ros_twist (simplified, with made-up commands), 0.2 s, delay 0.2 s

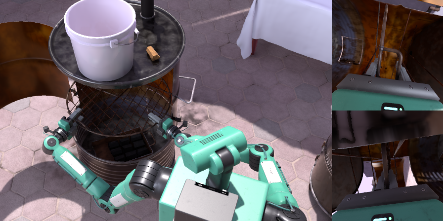R 543 429 593, 37 93 4, 6 2 -100, 9. L 405 742 621, 98 -17 4, -4 -1 100, 50. Camera -634 -56 2065, 63 22 -75, 35 -94 2

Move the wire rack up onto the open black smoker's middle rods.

right_twist: {linear: {x: -0.074, y: 0.000, z: 0.017}, angular: {x: 0.02, y: -0.08, z: 0.12}}
right_gripper: {position: 0.001}
left_twist: {linear: {x: -0.115, y: -0.022, z: 0.015}, angular: {x: 0.03, y: -0.05, z: 0.15}}
left_gripper: {position: 0.039}
